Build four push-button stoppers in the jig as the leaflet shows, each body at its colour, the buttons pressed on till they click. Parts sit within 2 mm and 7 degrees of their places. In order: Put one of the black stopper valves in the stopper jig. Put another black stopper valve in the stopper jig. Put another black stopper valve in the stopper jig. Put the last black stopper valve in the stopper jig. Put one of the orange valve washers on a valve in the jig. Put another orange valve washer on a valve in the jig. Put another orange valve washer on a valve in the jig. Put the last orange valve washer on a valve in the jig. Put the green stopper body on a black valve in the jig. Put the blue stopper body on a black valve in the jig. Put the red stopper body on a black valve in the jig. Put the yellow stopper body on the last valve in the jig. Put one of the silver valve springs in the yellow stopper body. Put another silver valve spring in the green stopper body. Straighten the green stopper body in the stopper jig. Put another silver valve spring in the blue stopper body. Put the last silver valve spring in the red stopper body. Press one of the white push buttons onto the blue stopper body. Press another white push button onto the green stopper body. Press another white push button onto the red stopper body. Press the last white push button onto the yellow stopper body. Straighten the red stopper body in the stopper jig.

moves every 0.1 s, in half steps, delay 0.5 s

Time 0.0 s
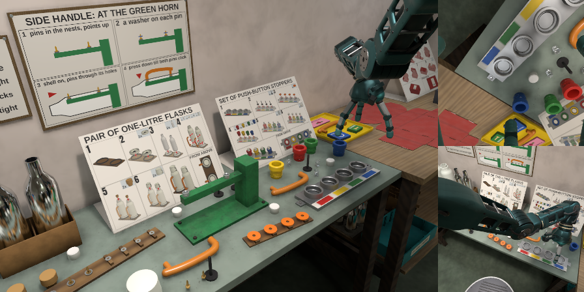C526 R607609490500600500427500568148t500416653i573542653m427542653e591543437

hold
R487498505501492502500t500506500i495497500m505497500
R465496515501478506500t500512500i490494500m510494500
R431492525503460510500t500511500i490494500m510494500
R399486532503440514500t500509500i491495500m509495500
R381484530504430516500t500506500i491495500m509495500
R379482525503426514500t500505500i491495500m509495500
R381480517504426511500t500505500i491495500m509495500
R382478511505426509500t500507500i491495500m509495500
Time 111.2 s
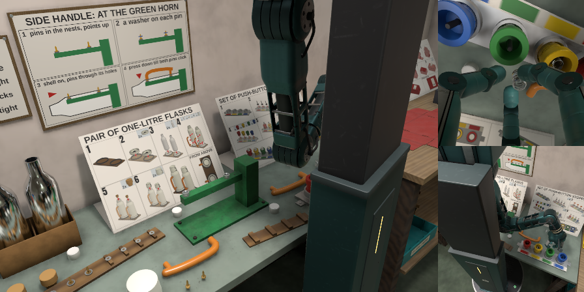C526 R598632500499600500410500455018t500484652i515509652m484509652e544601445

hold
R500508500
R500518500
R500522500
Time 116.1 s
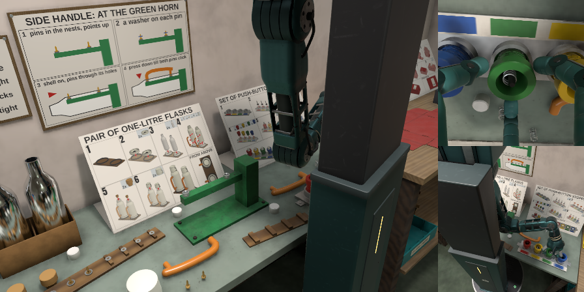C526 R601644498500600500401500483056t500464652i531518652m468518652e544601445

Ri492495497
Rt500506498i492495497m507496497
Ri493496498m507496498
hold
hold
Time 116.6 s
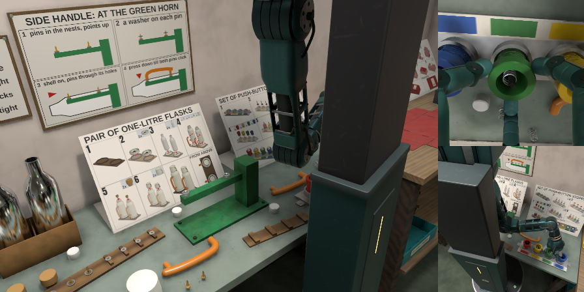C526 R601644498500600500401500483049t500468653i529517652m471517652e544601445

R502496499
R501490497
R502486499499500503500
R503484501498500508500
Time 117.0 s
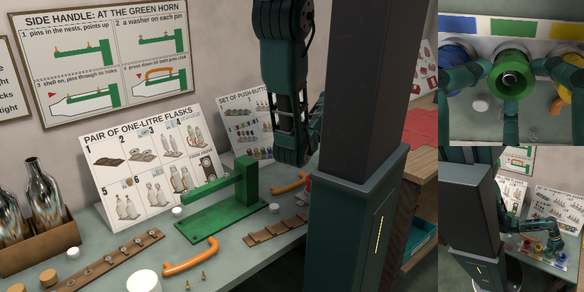C526 R601644498500600500401500483048t500468652i528516652m472516652e544601445

R504486503497500511500
R505492502495500512500
R504494503496500509500
R503494501
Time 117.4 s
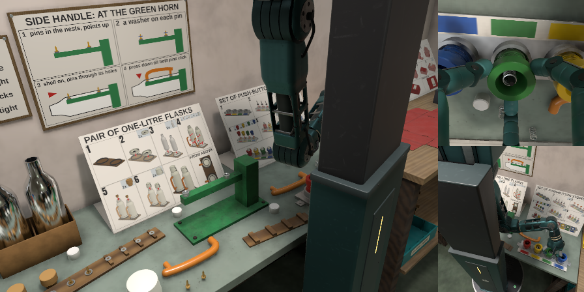C526 R601642498499600499401499483048t500468652i528516652m472516652e545600446

R500496500499500503500
R500494500
hold
R500496500
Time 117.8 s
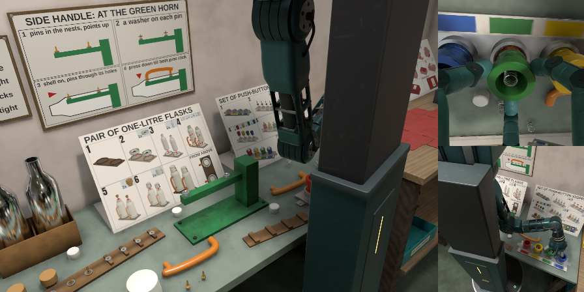C526 R602640498492600497402491483048t500468652i528516652m472516652e548599449

R500494500
R500494500
R500494500
R500496500499500498500
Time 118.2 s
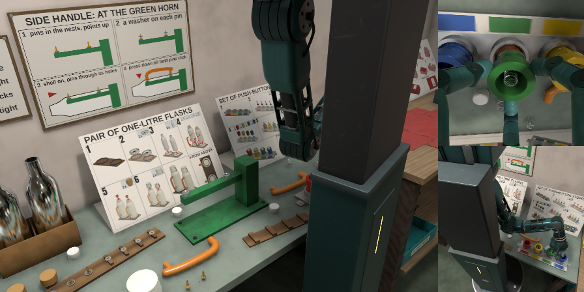C526 R602639498490599496402490483048t500468652i528516652m472516652e549599450

R497496499502500495500
R495498498504500491500
R494498497505500488500
R494500497505500488500
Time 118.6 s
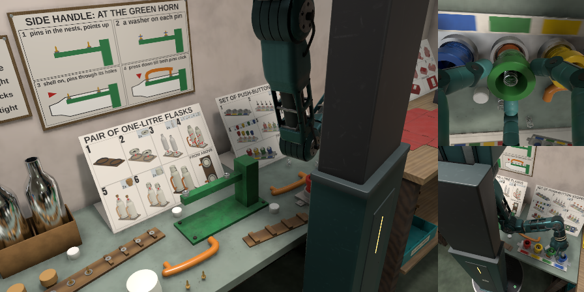C526 R602638498490599496402489483048t500468652i528516652m472516652e549599450

R497500499502500492500
R500500500501500497500
hold
hold
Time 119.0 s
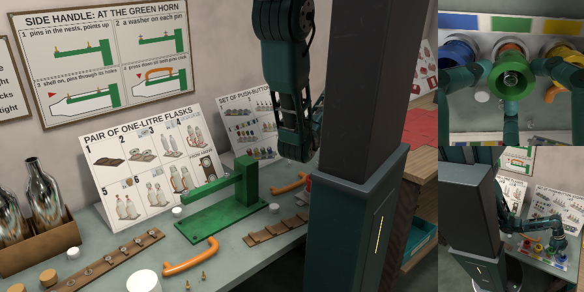C526 R602637498496600498402496483048t500468652i528516652m472516652e547600448

R497508499
R497518499
R497522499
R500524500
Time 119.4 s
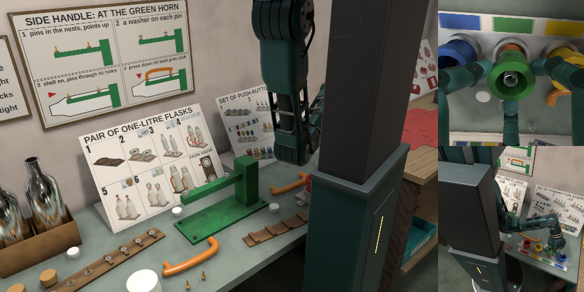C526 R601637498500600500401500483048t500468652i528516652m472516652e545600446

R500520500
R500514500
R500506500
R500502500
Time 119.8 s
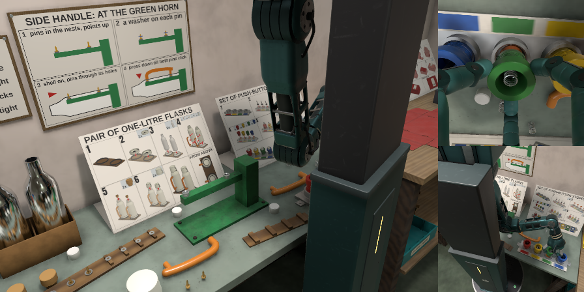C526 R601640498500600500401500483048t500468652i528516652m472516652e545600446

hold
hold
hold
Rt500503499i496498499m504498499
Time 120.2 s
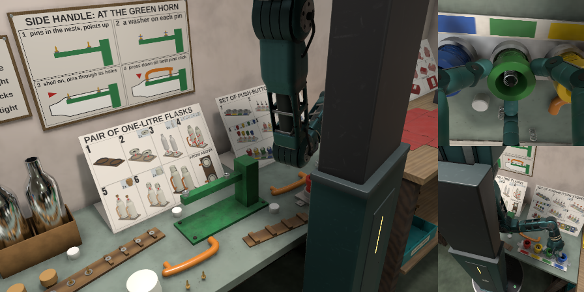C526 R601644498500600500401500483048t500468652i528516652m472516652e544601445

Rt500499500i499500500m501500500
Ri501500500m499500500
R500498500t500499500i502501500m498501500
R500486500t500498500i502501500m498501500
R500474500t500497500i502501500m498501500
R500480500t500493500i505503500m495503500
hold
Ri504502500m496502500
hold
R500498500t500503500i497498500m503498500
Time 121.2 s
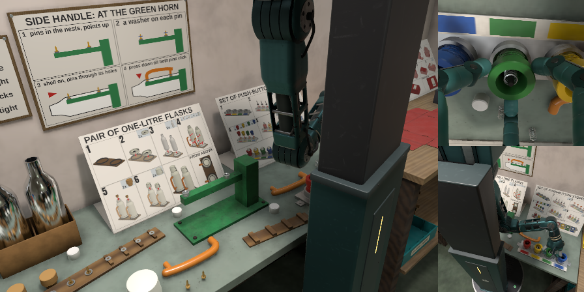C526 R601642498500600500401500483053t500466652i530518652m470518652e544601445

R498480501t500509500i492495500m508495500
R495464507t500502500i497498500m503498500
R484464525500496500500t500505499i493496498m507496498
R471474546500494500500t500503500i497498500m503498500
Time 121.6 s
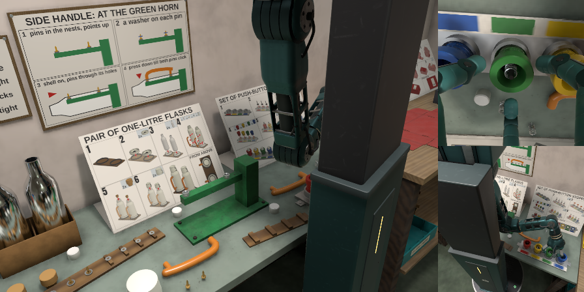C526 R601640498500600500401500483065t500459652i535520652m465520652e544600446

R459500566500492500500t500502500i498499500m502499500
R451528580500490500500t500505499i494497499m506497499
R450544583500488500500t500500501i501500500m499500500
R453550575500490500500t500503499i497498499m503498499
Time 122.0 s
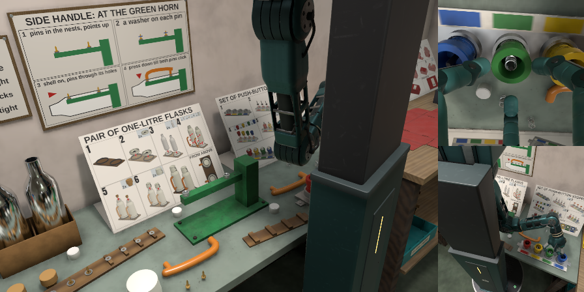C526 R599634501500600500402500482053t500464652i530517652m470517652e545600448

R463546557501492502500t500500501i501501501m499501501
R478534538503494501500t500502500i497499500m503499500
R489520518t500504499i494497499m506497499
Rt500500501i501501500m499501500
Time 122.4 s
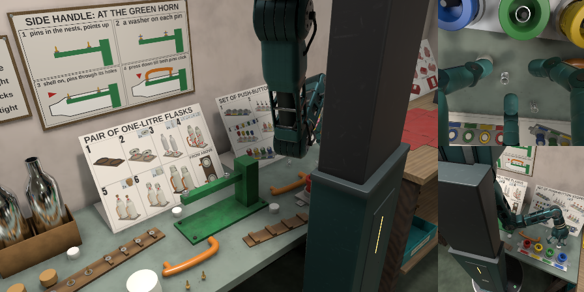C526 R590639517500600499403500475042t500469652i525514651m475514651e545598455

Rt500499501i503502501m497502501
Rt500498501
R500502500t500503500i499499501m501499501
R500516500t500504499i497498499m503498499
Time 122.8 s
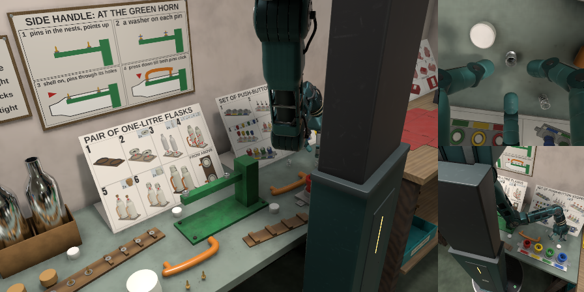C526 R584646526500600500404500471039t500471652i523513652m477513652e544597460

R500530500t500507498i493496498m507496498
R498536501t500501500i499500500m501500500
R498534501t500502499i497498499m503498499
R500520500t500499501i501500501m499500501
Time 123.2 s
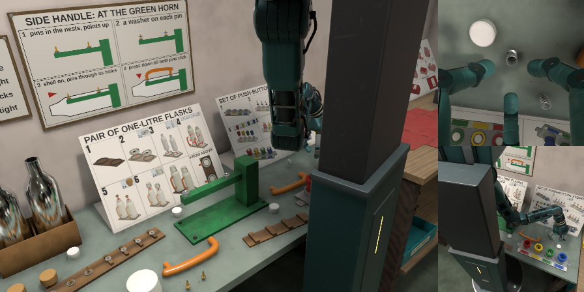C526 R584647526500600500404500471043t500471653i526515653m474515653e544597460

Rt500502499i497499499m503498499
Rt500504499i495497498m505497498
R499500498t500499501i501501501m499501501
Rt500500501i501501501m499500501
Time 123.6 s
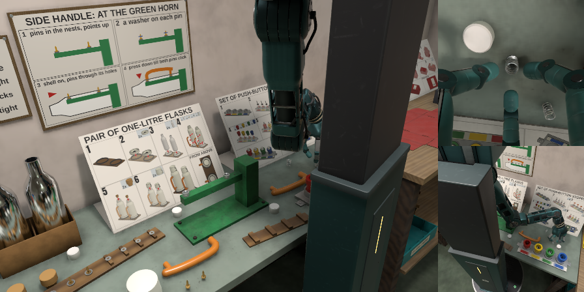C526 R584654526500600500404500471033t500475652i522512652m478512652e543597459

Rt500502501i499500502m501500502
Rt500505500m503498501
Rt500505500i496498500m504498500
Rt500505500i495497500m505497500
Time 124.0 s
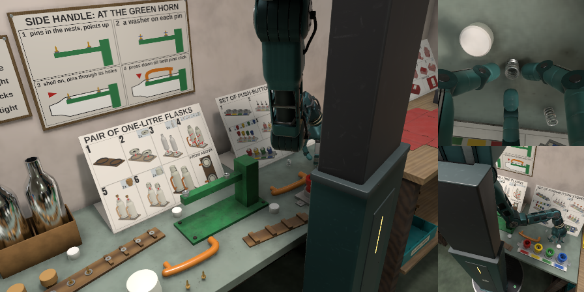C526 R584655526500600500404500471027t500478651i518511650m482511650e543597459

Rt500501500i497499499m503499499
Rt500501499i498499499m502499499
Rt500502499i497498499m502499499
R500496500i498499500
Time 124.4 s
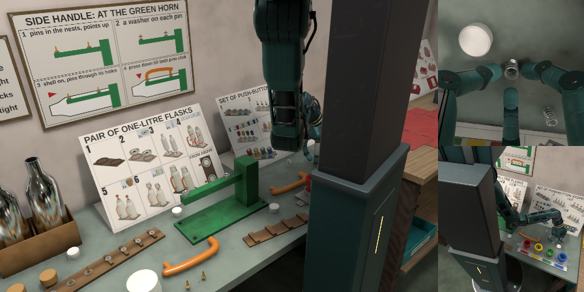C526 R584655526500600500404500471024t500481652i518510653m482510653e543597459

R504480500
R513460495i498499499
R533442486
R553430477
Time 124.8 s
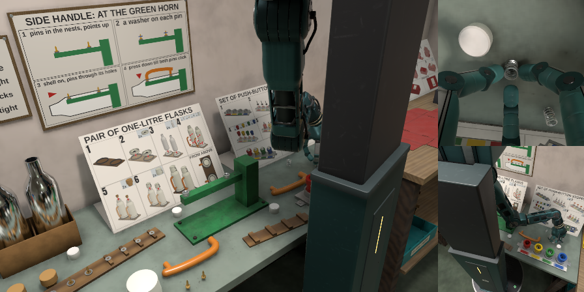C526 R584655526500600500404500471019t500482652i516509652m486508652e543597459

R572428469
R581434464
R586450461
R586466461
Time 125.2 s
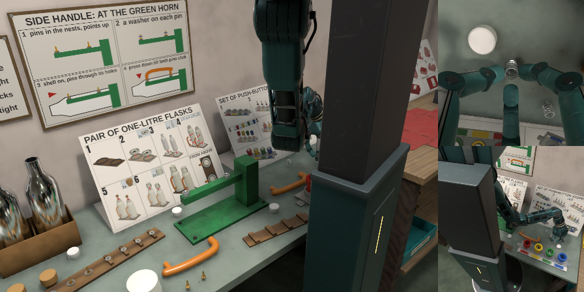C526 R587647525500600500404500471017t500483652i516509653m487508651e545597459

R569488468
R547504478
R525508488
hold
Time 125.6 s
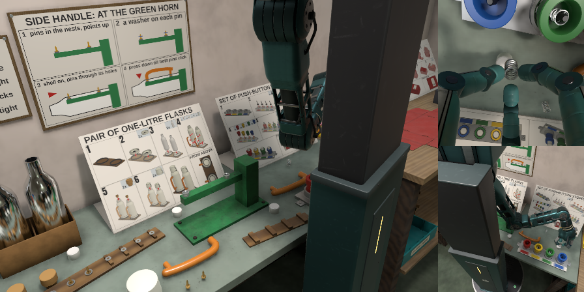C526 R604633517500600500404500470017t500483652i516509652m487508651e552595460

hold
hold
hold
R499508498
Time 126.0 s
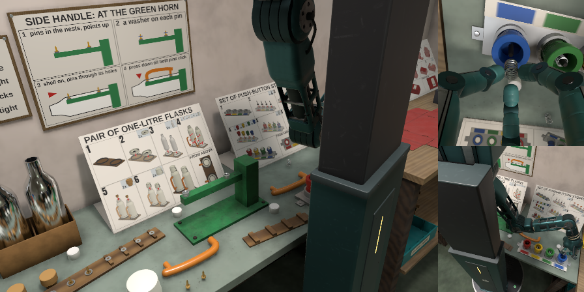C526 R615632512499600500404500471017t500483652i516509652m487508651e557594459

R499516498
R499520498
R499518498
R500520500
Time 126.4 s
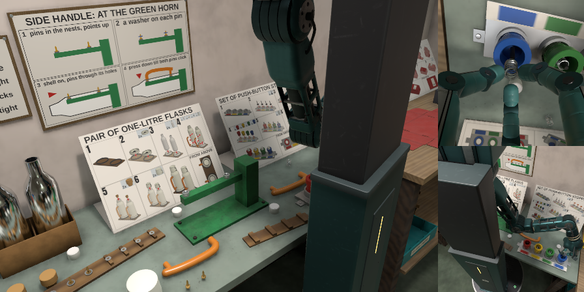C526 R616632512500600500404500471017t500483652i516509652m487508651e558594459

R500522500
R500518500
R500510500
hold
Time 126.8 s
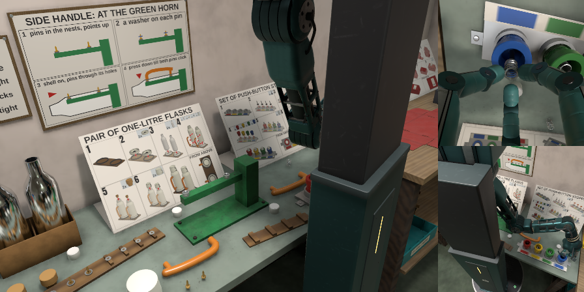C526 R616636512500600500404500470017t500483652i516509652m487508651e557594458

hold
hold
Rt500501500i499499500
Rt500501500i499500500
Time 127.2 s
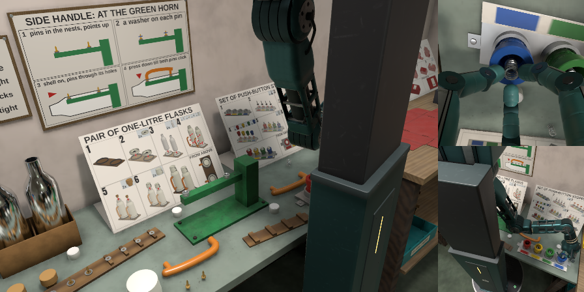C526 R616639512500600500404500471017t500483652i516509652m487508651e556595458

Rt500499500i501501500m499501500
Rt500498500i501501500m498501500
Rt500497500i502501500m497502500
Rt500497500i503502500m497502500
Rt500495500i504502500m495503501
Rm495503501
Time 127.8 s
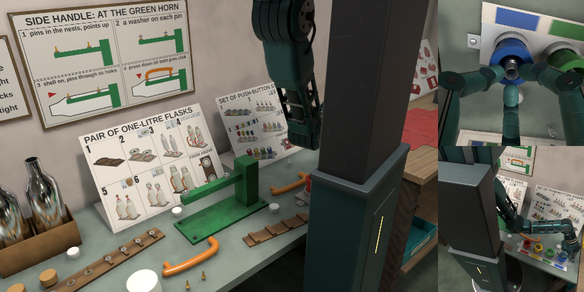C526 R616639512500600500404500471018t500483652i516509653m487508651e556595458

hold
hold
hold
hold
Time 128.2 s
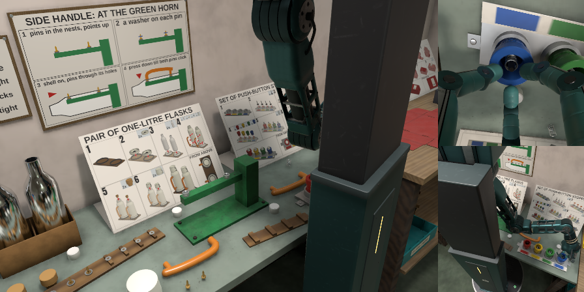C526 R616639512500600500404500471024t500479652i519511653m484509651e556595458

R498484501t500495500i505503500m495503500
R494468501t500494500m494503500
R481466506500498500500
R463474512500496500500
R439490518498492501500
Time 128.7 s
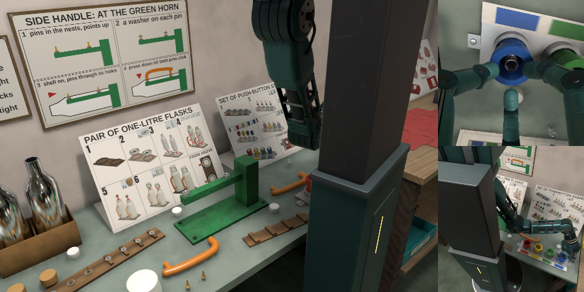C526 R616639512500600500404500471032t500476652i521512653m479512652e556595458

R418504526498488501500
R407514527500488500500
R406518528500488500500
R406522528500488500500
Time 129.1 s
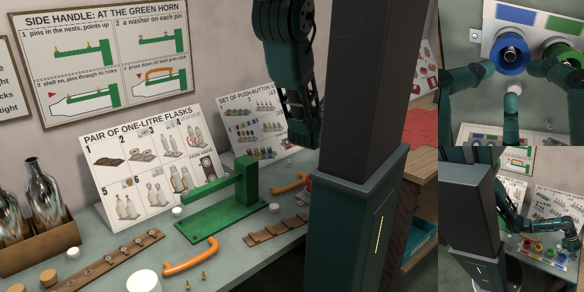C526 R614634512500600500405500470042t500470652i525515653m475515652e556595458

R407522527501488502500
R407522530501488502500
R408522529498488501500
R410524528498488501500
